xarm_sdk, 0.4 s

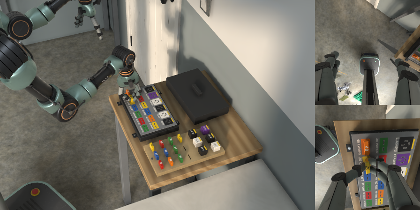R 544 -254 36, 9 -4 -100, 89 -44 10, 2, tips 0 -10 144, 12 9 146, -12 9 146. L 616 70 196, 0 0 -100, 0 -100 0, 126, tips 0 75 145, 12 -74 147, -12 -74 147. Base. Camera -318 -1155 1243, 53 46 -71, 66 -75 1
right.set_servo_cartesian([543.9, -253.5, 36.3, 174.4, -0.1, 63.9])
right.set_gripper_position(10)
right.move_thumb(0.0, -9.9, 144.4)
right.move_index(11.5, 8.7, 146.4)
right.move_middle(-11.5, 8.7, 146.4)
left.set_servo_cartesian([616.1, 69.8, 195.9, -179.9, 0.1, 0.0])
left.set_gripper_position(850)
left.move_thumb(0.0, 75.1, 145.4)
left.move_index(11.5, -74.1, 146.5)
left.move_middle(-11.5, -74.1, 146.5)
base.move(0.0, 0.0, 0.0)

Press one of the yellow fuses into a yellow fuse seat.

right.set_servo_cartesian([542.5, -253.0, 22.4, 175.0, -0.2, 64.4])
right.set_gripper_position(0)
right.move_thumb(0.0, 29.0, 114.4)
right.move_index(11.5, -26.3, 123.4)
right.move_middle(-11.5, -26.2, 123.5)
left.set_servo_cartesian([616.8, 69.9, 195.6, -179.9, 0.1, 0.0])
base.move(0.2, 0.1, 0.0)
